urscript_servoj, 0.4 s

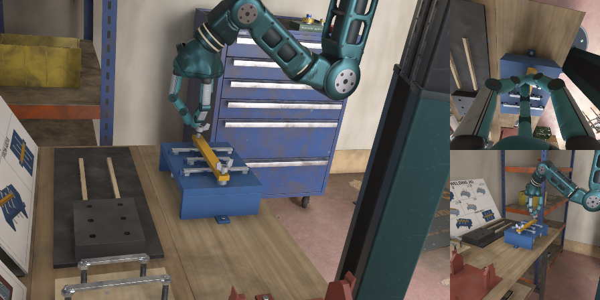R joints -29 -5 131 -15 -88 -161, 357 121 121, 0 0 -100, -100 -10 0, 2, tips 0 -8 151, 8 5 152, -9 5 152. Torso joints 737. Base. Camera 213 987 442, 7 -91 -40, -98 -14 13
servoj([-0.5036, -0.0946, 2.2854, -0.2560, -1.5350, -2.8148])
rq_move(252)
set_thumb([0.000, -0.008, 0.151])
set_index([0.008, 0.005, 0.152])
set_middle([-0.009, 0.005, 0.152])
set_torso([0.737])
set_base([0.000, 0.000, 0.0000])

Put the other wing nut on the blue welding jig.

servoj([-0.4939, -0.1080, 2.2567, -0.2508, -1.4910, -2.8126])
rq_move(255)
set_thumb([0.000, -0.005, 0.149])
set_index([0.002, 0.002, 0.148])
set_middle([-0.002, 0.002, 0.149])
set_base([0.000, 0.000, -0.0001])
